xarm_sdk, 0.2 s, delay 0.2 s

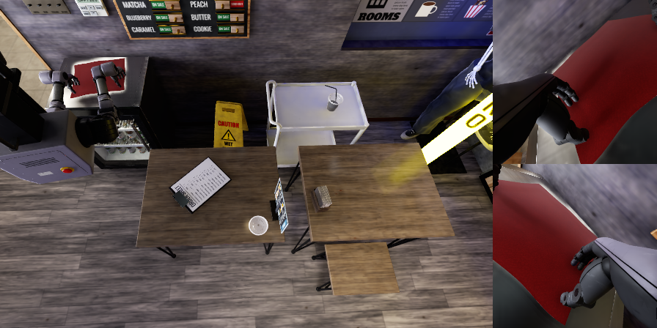R 710 -135 899, 0 0 -100, 99 14 0, 56, tips 15 11 125, 24 82 125, 5 82 125, -14 83 122, -36 83 109. L 714 141 899, 0 0 -100, -99 17 0, 56, tips 15 -11 124, 24 -82 126, 5 -82 125, -14 -83 122, -36 -83 109. Base. Camera -697 -669 2200, 43 -11 -90, -22 -98 2
right.set_servo_cartesian([710.0, -134.5, 899.4, -179.9, 0.0, 98.0])
right.set_gripper_position(496)
right.move_thumb(15.3, 11.0, 124.7)
right.move_index(23.7, 81.9, 125.4)
right.move_middle(5.0, 82.0, 125.5)
right.move_ring(-14.0, 82.7, 121.7)
right.move_little(-35.6, 82.8, 109.4)
left.set_servo_cartesian([714.3, 141.2, 898.7, 180.0, 0.2, -99.7])
left.set_gripper_position(494)
left.move_thumb(15.2, -11.3, 124.4)
left.move_index(23.7, -82.2, 125.5)
left.move_middle(5.0, -82.0, 125.4)
left.move_ring(-14.0, -82.8, 121.5)
left.move_little(-35.6, -82.8, 109.4)
base.move(0.0, 0.0, 0.0)

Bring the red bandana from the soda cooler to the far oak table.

right.set_servo_cartesian([710.0, -134.5, 894.3, -179.9, 0.0, 98.0])
right.move_thumb(15.3, 11.1, 124.8)
right.move_index(24.0, 81.3, 125.5)
right.move_middle(5.0, 81.4, 125.1)
right.move_ring(-13.9, 82.6, 121.7)
right.move_little(-35.7, 83.2, 109.5)
left.set_servo_cartesian([714.2, 141.1, 894.4, 180.0, 0.2, -99.7])
left.set_gripper_position(495)
left.move_thumb(15.3, -11.2, 124.3)
left.move_index(23.8, -81.5, 125.5)
left.move_middle(5.0, -81.7, 125.3)
left.move_ring(-14.4, -83.1, 121.6)
left.move_little(-35.4, -82.6, 109.5)
base.move(-0.2, 0.1, 0.0)
